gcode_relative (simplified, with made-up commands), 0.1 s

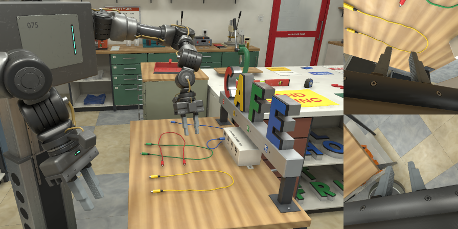R 558 -257 253, 39 10 -91, 26 -97 0, 28. L 489 304 164, 31 -24 -92, 61 79 0, 34. Base. Camera 950 -561 637, -50 78 -38, 84 54 0

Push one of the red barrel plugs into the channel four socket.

T2 G91 G1 X-11.1 Y7.2 Z-21.3 A0.6 B0.6 C-4.3 S27.7
